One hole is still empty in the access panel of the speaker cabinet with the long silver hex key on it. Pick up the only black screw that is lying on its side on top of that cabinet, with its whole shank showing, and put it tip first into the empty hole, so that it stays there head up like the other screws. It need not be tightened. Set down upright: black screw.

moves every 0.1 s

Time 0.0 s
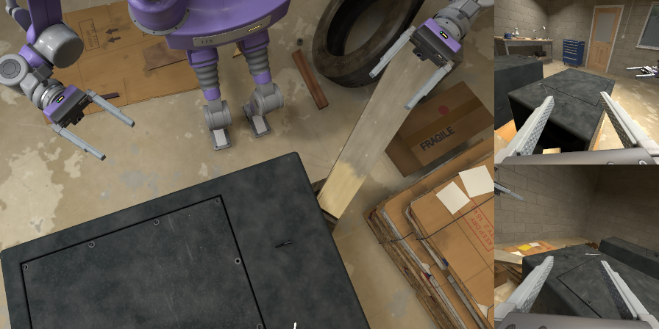C574 R436673308584510446448485416080e426591376 L569655326432517429427480565080e544586418

hold
L499501498
L497503494500501499500
L494506487501502498500
L491509480501503497500
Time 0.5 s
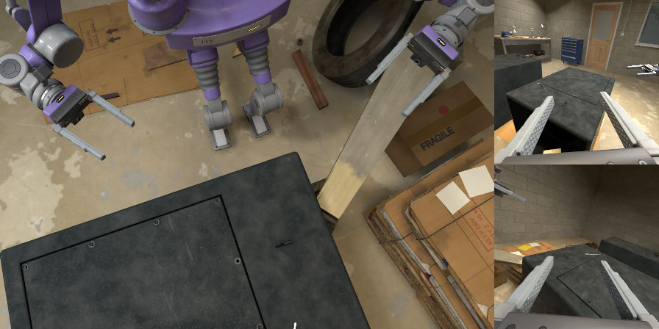C574 R436673308584510446448485416080e426591376 L567657322431519430428481566080e545587417

L487513471501504495500
L483517464502505494500
L481521460503506493500
L481523459502506492500
L481524459502506491500
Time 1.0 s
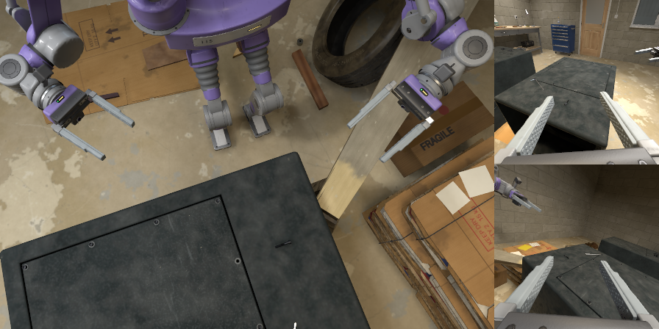C574 R436673308583510446448485416080e426591376 L558667302427531439433488574080e549592407

L480525459503507491460
L480527460503508491460
L480529462503508490460
L480531464503508490461
L480533465503508490500
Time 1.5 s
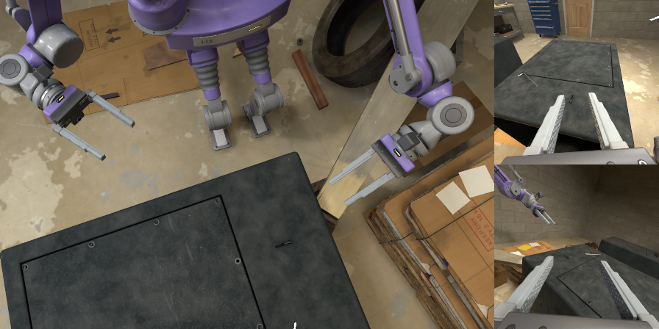C574 R436673308583510446448485416080e426591376 L548681282425545451443494582041e552603391

L481536467503509489500
L481538470503509488500
L482540474504509487500
L484541478504510487500
L487539484503509489500
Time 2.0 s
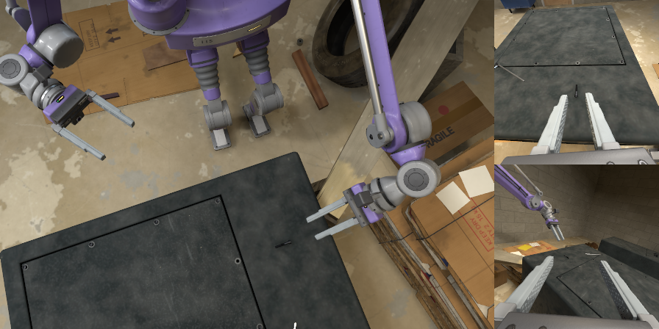C574 R436673308583510446448485416080e426591376 L538703267430564469458499591030e550619374

L490533490503508491500
L493523495502506493500
L496515498501503495500
L498508500
L499503500500501499500
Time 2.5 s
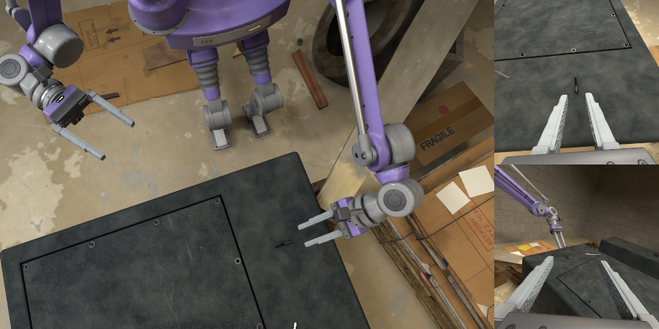C574 R436673308584510446448485416080e426591376 L534715264435573477467500594030e548627369

hold
hold
hold
L498502499
L495506498
L490511496501499500500
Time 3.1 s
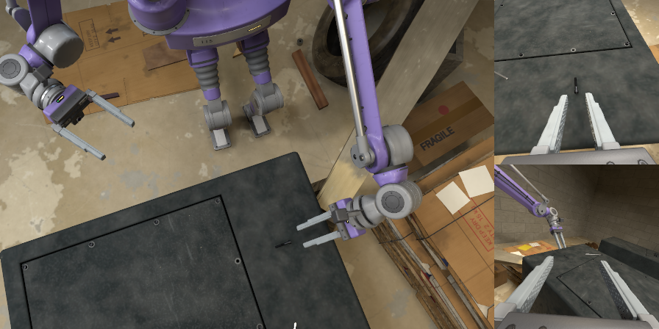C574 R436673308584510446448485416080e426591376 L533716263436573478467500595030e548628368

L487515495
L486516495
L488515495
L491511497
L495507498
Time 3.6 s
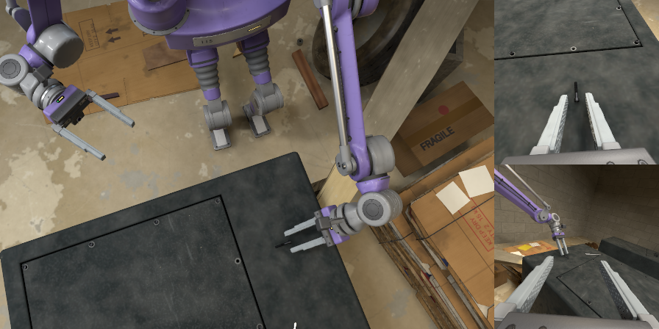C574 R436673308584510446448485416080e426591376 L526724261436573478467500594030e546633365

L498503499
hold
L500500500500500500470
hold
hold
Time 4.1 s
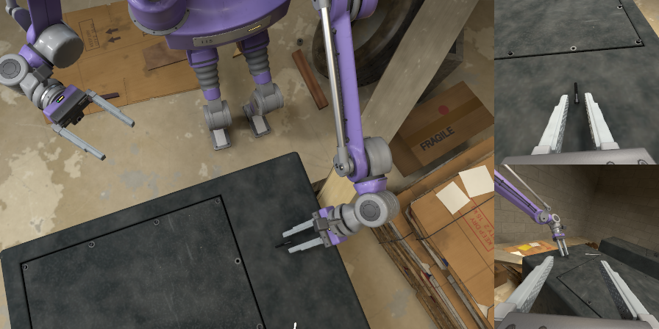C574 R436673308584510446448485416080e426591376 L526724260436573478467500594021e546634365

hold
hold
hold
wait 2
L500497500
L500494500499500499500
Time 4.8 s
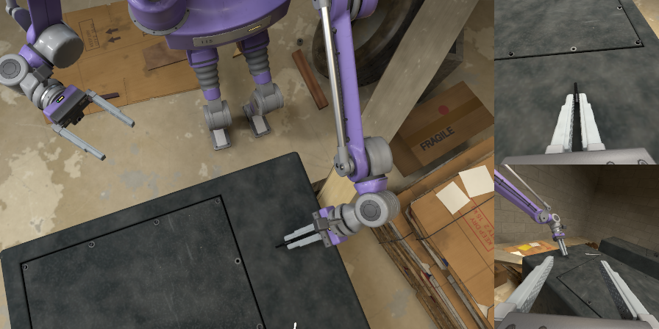C574 R436673308584510446448485416080e426591376 L526724260436573478467500594009e546634365

L499493500498502496500
L497492500497503492500
L496491499496504489500
L494489499495506486500
L492489498494506485500
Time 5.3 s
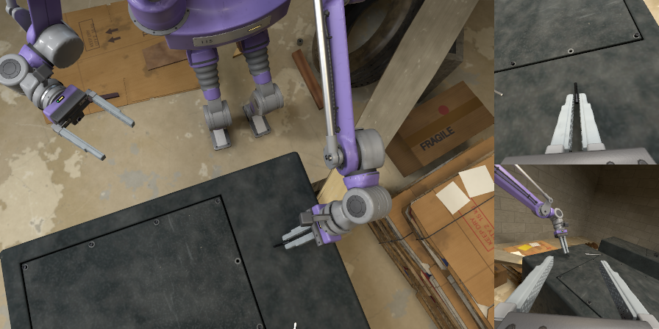C574 R436673308584510446448485416080e426591376 L524718260449583476476512596009e542626367

L490490497494506485500
L489491497494506484500
L488492496494507484500
L486493496495507484500
L486494496495506484500
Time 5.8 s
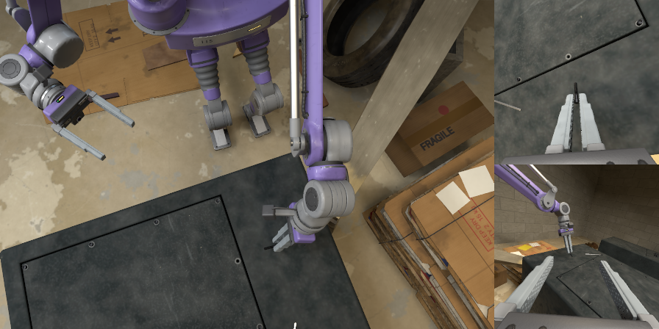C574 R436673308584510446448485416080e426591376 L517714258472592472494527596009e533619371

L485495496494506484500
L485495496494506485500
L484496495494506485500
L484497495494507484500
L484499495494507484500
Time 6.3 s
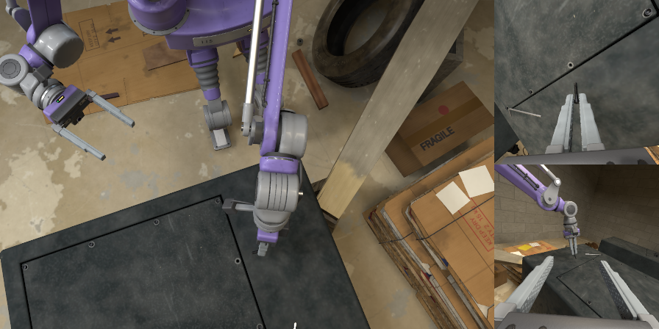C574 R436673308584510446448485416080e426591376 L509712255496593464515536592009e524615373

L485499496494506484500
L486500496494506484500
L486501496494506485500
L486501495494506485500
L487502496494507484500
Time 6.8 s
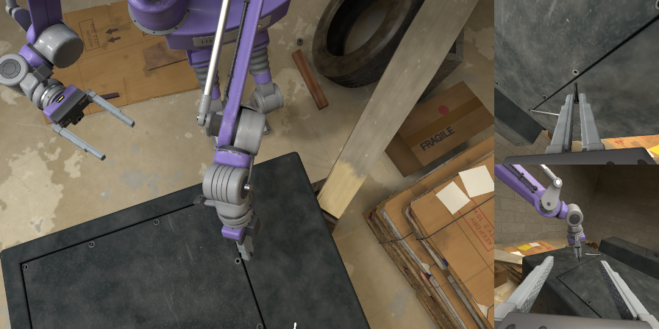C574 R436673308584510446448485416080e426591376 L501712253517586453537539584009e516616373

L489503496494507484500
L491504497494506485500
L492504498495506485500
L494504498495506486500
L496504498495504488500
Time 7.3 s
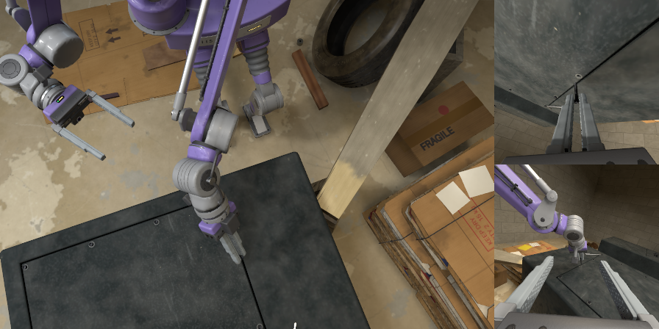C574 R436673308584510446448485416080e426591376 L497714251534574441557534575009e509620372

L497504499496503490500
L499504500498502493500
L500503500499502497500
L500502500500501499500
hold
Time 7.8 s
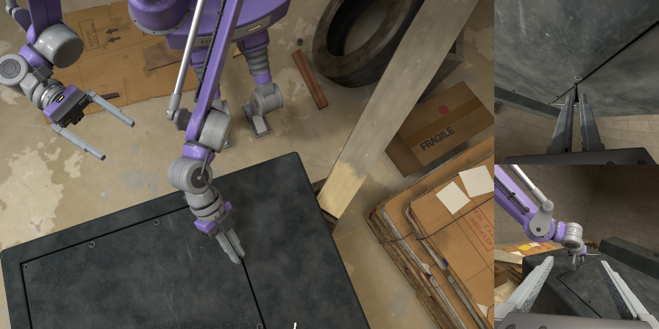C574 R436673308584510446448485416080e426591376 L496716251538569438562531572009e507622371

hold
L499503501
L499507502501501500500
L500507501
L501505500
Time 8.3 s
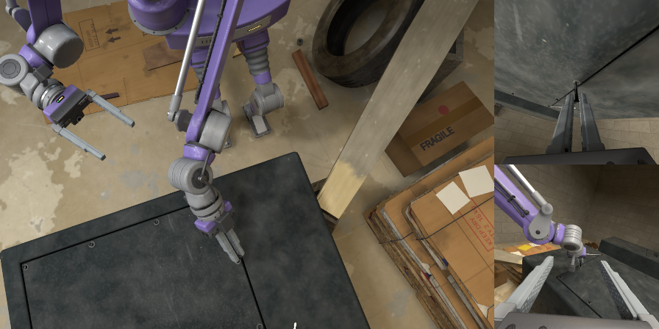C574 R436673308584510446448485416080e426591376 L496718252537569438563530572009e507623371

L501503501
hold
L500501501502500498500
L500501500504500496500
L498501498508500493500
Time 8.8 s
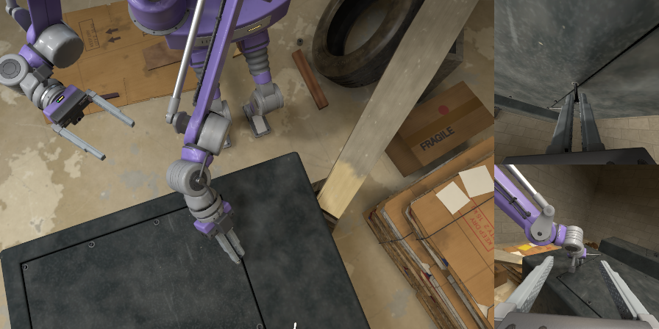C574 R436673308584510446448485416080e426591376 L496719252540570441564524573009e506624370

L497500497512500490500
L496500496513500489500
L497501496512500489500
L498501497508500493500
hold
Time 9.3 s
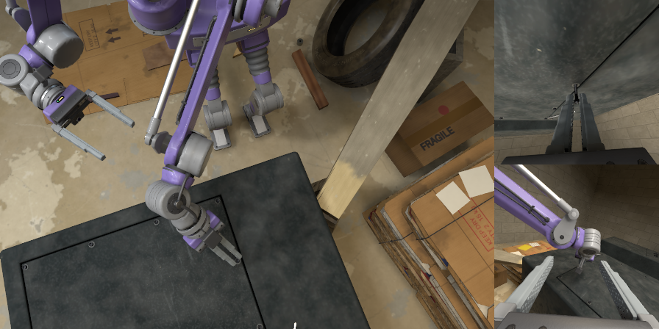C574 R436673308583510446448485416080e426591376 L495719250552573455566499575009e501636366

hold
hold
L500502500499501500500
L500504501500502499500
L500506500
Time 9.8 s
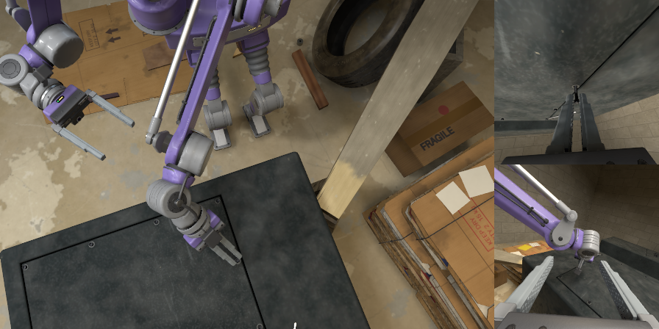C574 R436673308584510446448485416080e426591376 L495720250552572454567498574009e501636366

L500508500500500500500
L500508500
L500506500
L500504500
L500503500
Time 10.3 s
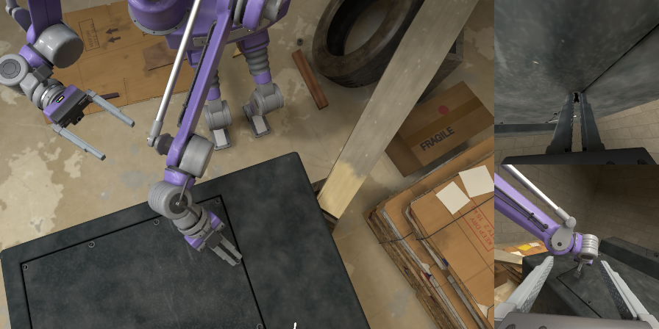C574 R436673308584510446448485416080e426591376 L495724250552572454567499574009e500638365

hold
hold
L500500500500500500516
hold
hold
hold
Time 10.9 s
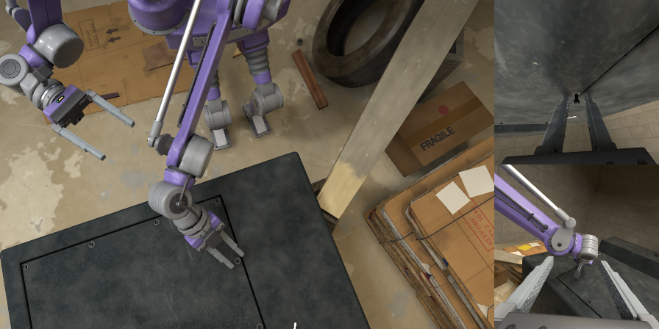C574 R436673308584510446448485416080e426591376 L495724250552572454567499574025e500638365

L500499500500500500515
L500496501
L499492501
L497485503
L495478505
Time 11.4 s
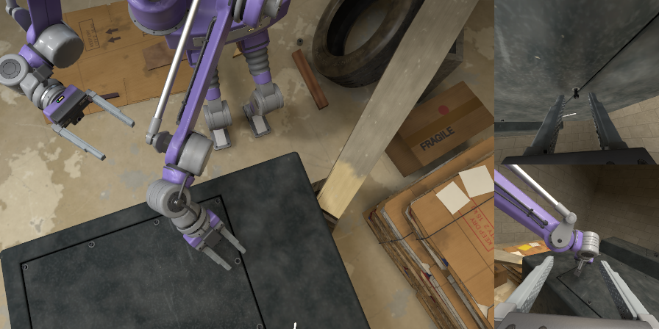C574 R436673308584510446448485416080e426591376 L494720251552572454567499574040e501635366

L492472507
L490468508
L490470508
L491476508
L494484506
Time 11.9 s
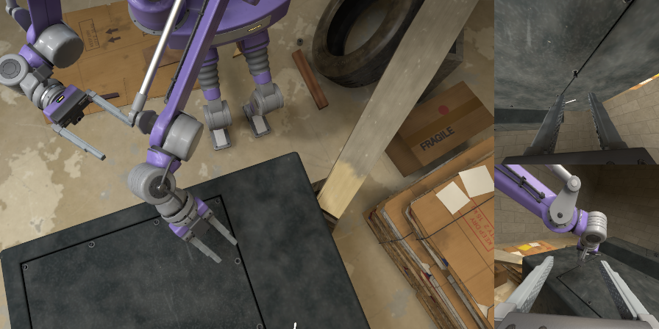C574 R436673308584510446448485416080e426591376 L489705255552572454567499574040e500626371

L497491503
L499496501
hold
hold
hold
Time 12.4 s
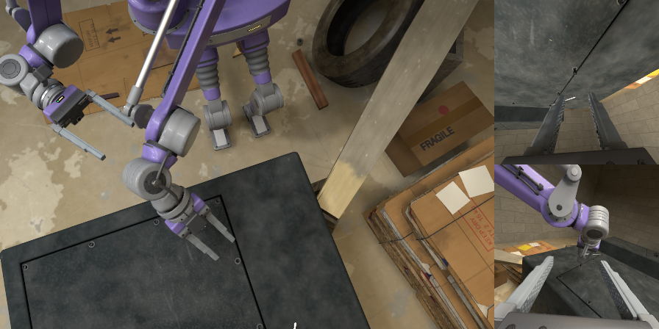C574 R436673308584510446448485416080e426591376 L488702256552572454567499574040e500624372

hold
hold
hold
hold
hold
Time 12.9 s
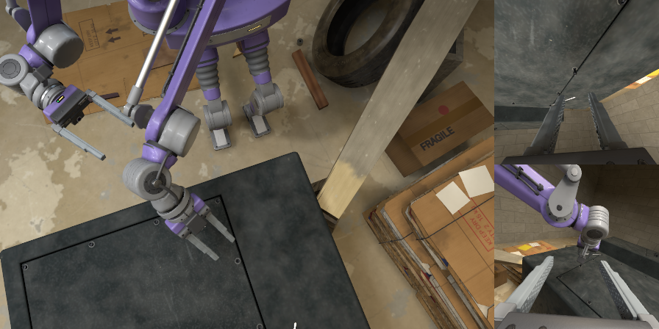C574 R436673308584510446448485416080e426591376 L488702256552572454567499574040e500624372

done
